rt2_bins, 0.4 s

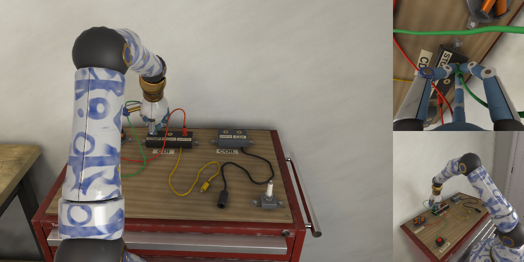R 640 -5 51, 32 9 -94, 95 -3 31, 8, tips 0 -13 145, 10 5 144, -9 8 145. Base. Camera -281 -185 620, 85 4 -53, 5 -100 0

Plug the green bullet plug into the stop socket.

0 128 128 122 128 128 128 255 128 128 128 128 128 128 128 128 128 128 128 128
